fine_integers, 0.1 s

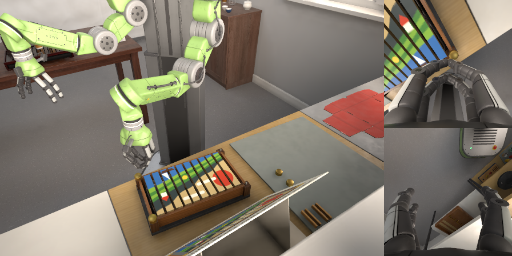R 350 -387 234, 0 0 -100, 0 100 0, 126, tips 18 -74 147, 18 74 147, -18 74 147, -18 -74 147. L 482 80 119, 1 0 -100, 12 -99 0, 0, tips 19 5 146, 18 -6 146, -18 -6 146, -18 5 147. Base. Camera 1009 426 721, -75 -24 -61, -28 96 -3
35017,-38684,23382,-6,-31385,-38,12610,1844,-7383,14668,1842,7365,14673,-1842,7365,14673,-1842,-7364,14673,48194,7963,11917,-31333,-1916,-140,0,1874,501,14597,1842,-564,14587,-1842,-572,14635,-1842,485,14657,0,0,0

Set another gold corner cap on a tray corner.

34849,-38668,23454,-7,-31403,-8,12610,1844,-7381,14669,1842,7362,14675,-1842,7362,14675,-1842,-7362,14675,46433,12335,12383,-31199,-3485,29,1015,1874,1424,14648,1842,-1416,14634,-1842,-1431,14625,-1842,1445,14648,-12,0,-3
